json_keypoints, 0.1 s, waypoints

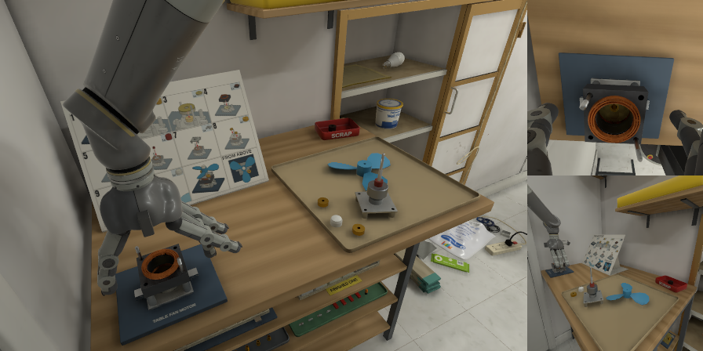R 543 490 68, 0 0 -100, 0 -100 0, 149, tips 0 -88 177, 30 120 161, 0 85 179, -30 125 157. Base. Camera 117 463 488, 78 -32 -55, -41 -91 -5
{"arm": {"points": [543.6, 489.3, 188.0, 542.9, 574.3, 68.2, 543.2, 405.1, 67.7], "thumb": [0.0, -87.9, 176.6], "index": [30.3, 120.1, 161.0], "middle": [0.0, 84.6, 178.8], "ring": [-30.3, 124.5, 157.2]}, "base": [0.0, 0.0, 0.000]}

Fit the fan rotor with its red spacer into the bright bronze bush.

{"arm": {"points": [543.5, 485.1, 209.2, 542.8, 557.6, 89.1, 542.9, 412.6, 89.2], "thumb": [0.0, -74.9, 175.5], "index": [30.3, 124.4, 156.8], "middle": [0.0, 69.3, 177.7], "ring": [-30.3, 125.0, 156.8]}, "base": [-0.2, 0.1, 0.000]}
